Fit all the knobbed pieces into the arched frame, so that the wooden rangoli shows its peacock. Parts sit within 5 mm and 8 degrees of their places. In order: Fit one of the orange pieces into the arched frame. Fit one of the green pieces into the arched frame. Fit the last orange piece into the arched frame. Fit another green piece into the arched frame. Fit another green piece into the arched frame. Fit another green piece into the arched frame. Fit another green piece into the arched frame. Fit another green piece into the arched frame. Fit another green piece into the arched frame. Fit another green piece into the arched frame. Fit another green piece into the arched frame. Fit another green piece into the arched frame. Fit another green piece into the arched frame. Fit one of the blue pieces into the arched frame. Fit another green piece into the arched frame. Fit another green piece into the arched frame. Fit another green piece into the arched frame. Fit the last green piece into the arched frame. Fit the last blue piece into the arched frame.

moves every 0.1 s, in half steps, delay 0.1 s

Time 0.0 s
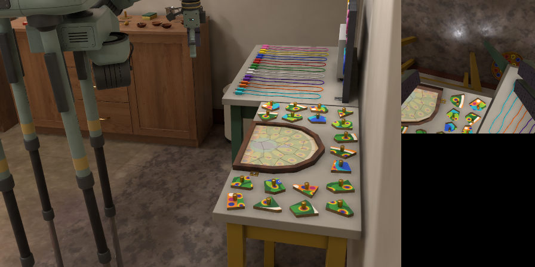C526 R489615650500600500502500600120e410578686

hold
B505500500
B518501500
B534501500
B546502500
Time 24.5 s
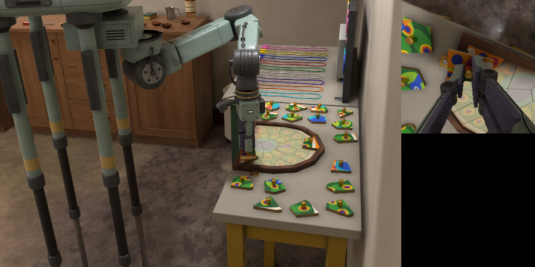C526 R527657556500600499491501600010e528590646

R537500627502506502500e418520609
R535500627502508502500e412520600
R535500627502508500500e408518589
R535502623502506500500e410518574
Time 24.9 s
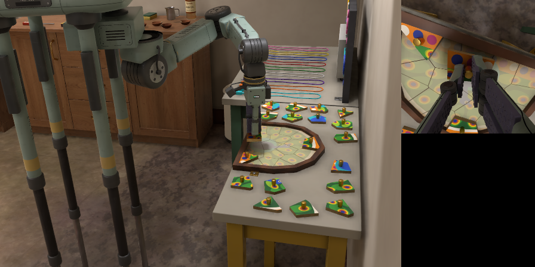C526 R535657582500600499496501600010e511595669

R534502611502506500500e421516557
R526508588e440516541
R517520556502504500500e466516522
R509526529
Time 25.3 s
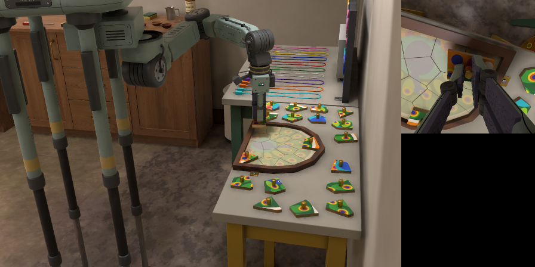C526 R541657605500600500500500600010e494599682

R505524511
R500516502
hold
hold
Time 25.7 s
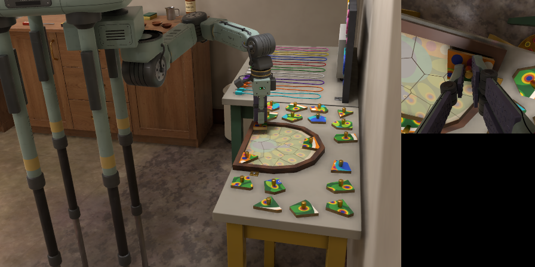C526 R542662609500600500502500600010e492601684

hold
R500502498500502500500
R500504498500506500500
R500506498
R500508500
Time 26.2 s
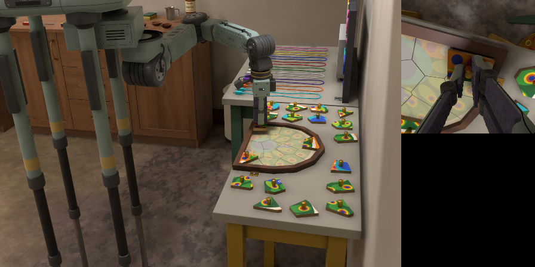C526 R542663609500600500504500600010e492602684

R500510500
R500510500
R500508500
R498506500
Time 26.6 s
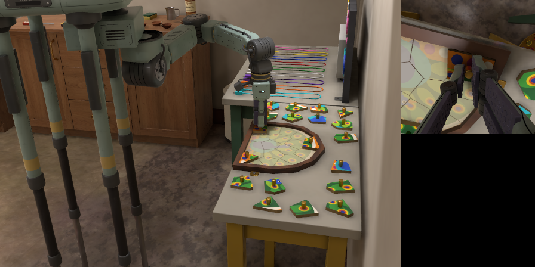C526 R542665609500600500504500600010e492603684

R498504500
hold
hold
hold
R500500500500502500514
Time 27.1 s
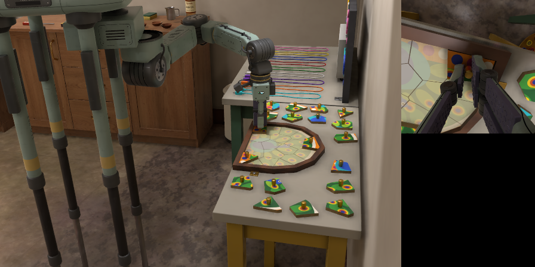C526 R542666609500600500504500600010e492603684

hold
hold
hold
hold
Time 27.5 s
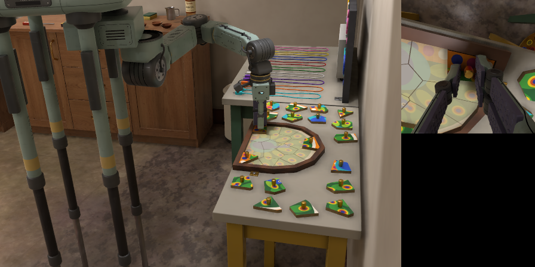C526 R542666609500600500505500600024e492603684

hold
R500488500
R500466500
R506456509500496500500
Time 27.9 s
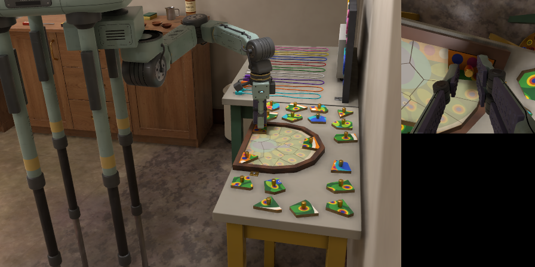C526 R542664609500600500505500600024e492603684

R518466523500492500500e488478503
R539484544500488500500
R561494568500482500500
R573498586500476500500
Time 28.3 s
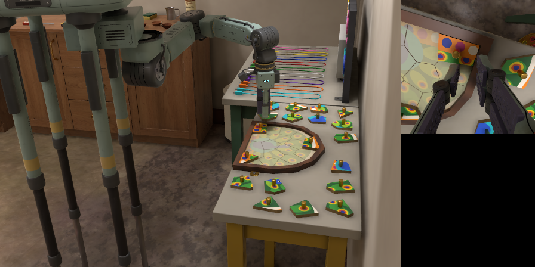C526 R548658615500600500498500600024e490599685

R577500595500472500500e493502504
R582502598500472500500
R582500598500472500500
R576504591502474498500e517502492
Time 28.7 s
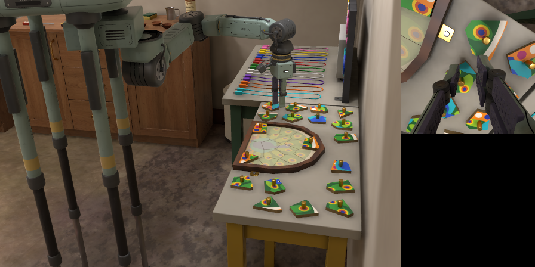C526 R564658635499600499479501598024e489601685

R573510584502474498500e522500489
R558516567502480498500
R539520544502488500500
R519516522502494500500
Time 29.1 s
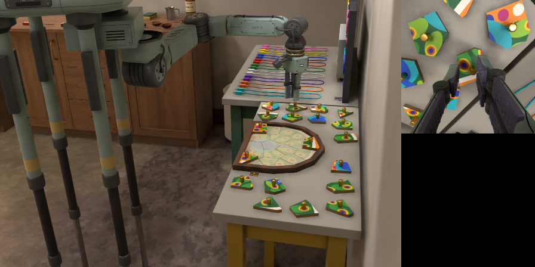C526 R578660651499600499463501593024e493602683

R508506508
hold
hold
hold
R502516498
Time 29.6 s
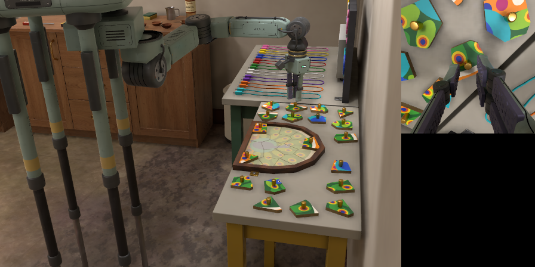C526 R579661653499600500461500592024e494603683

R502530498
R500532498
R500524500
R500512500
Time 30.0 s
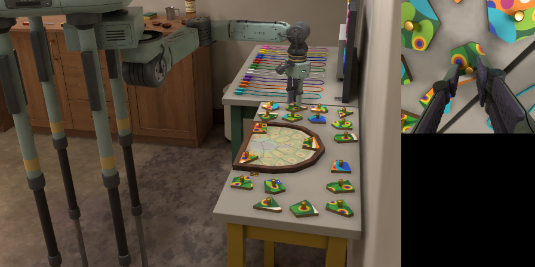C526 R579667653499600500461500592024e494606683

hold
hold
hold
R500500500500500498476
hold
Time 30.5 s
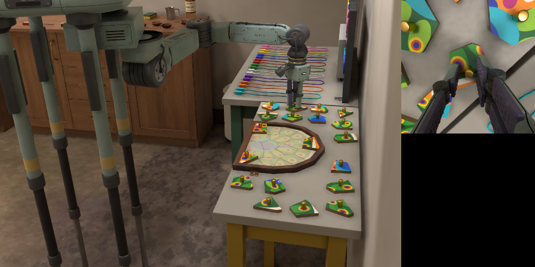C526 R579668653500600500461500592024e494607683

hold
hold
hold
hold
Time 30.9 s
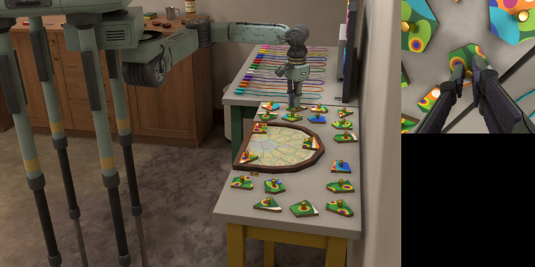C526 R579668653500600500461500592010e494607683

R500486498
R500462498e500476498
R498448482500508500500e503468495
R494450456500520502500e514470489
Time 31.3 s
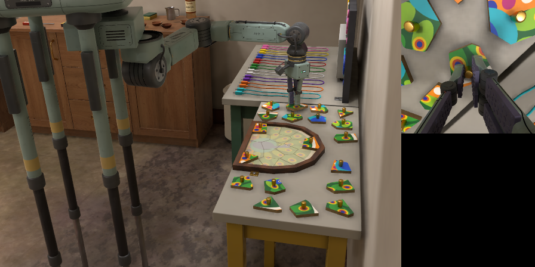C526 R579664653500600500461500592010e494605683

R493468424500534502500e523482484
R490484394500546500500e530492481
R488496376500556500500e541500474
R487500374500558500500e548504468
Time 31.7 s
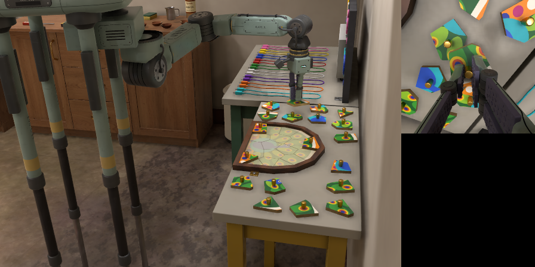C526 R578657638500600500484500599010e498601680

R487500374500556500500e551502464
R485500372498556500500e556500456
R485500374498556500500e558502450
R487500370498558500500e562500441
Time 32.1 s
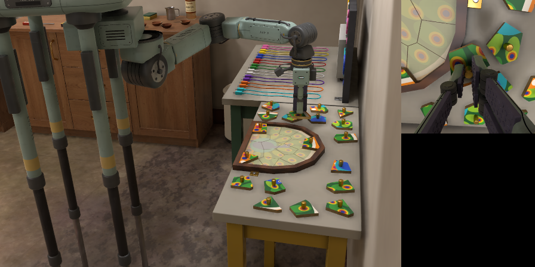C526 R575657611500600501525499597010e509601673

R487502372500558500500
R487500372500558500500
R486500376498556500500e557502425
R489500388498550500500
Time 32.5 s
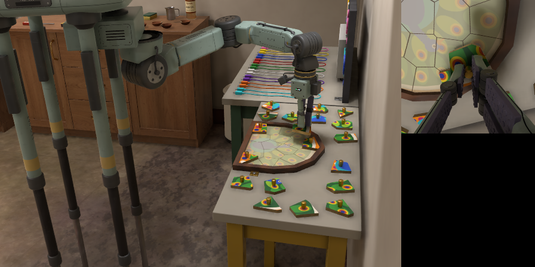C526 R572657584500600501563500578010e522601659

R490508414500538500500
R493520444500526500500
R497526470498514498500
R500522490498504498500
